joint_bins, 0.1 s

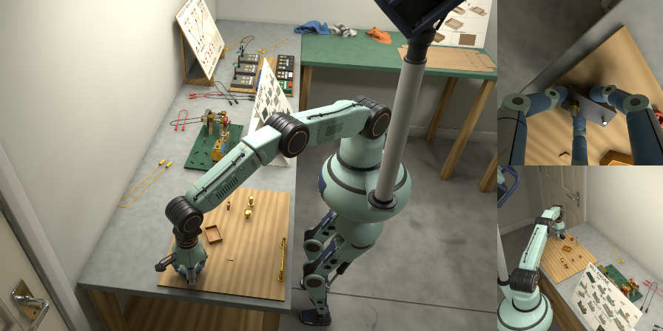R joints -45 69 42 -4 66 116, 486 495 886, 0 1 -100, 35 -94 -1, 31, tips 0 -26 146, 20 11 146, -20 10 146. Torso joints 314. Base. Camera 266 1120 1853, 8 -76 -65, -99 -12 3

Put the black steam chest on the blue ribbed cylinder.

128 128 128 128 128 128 27 128 128 128 128 128 128 128 128 128 128 128 128 128
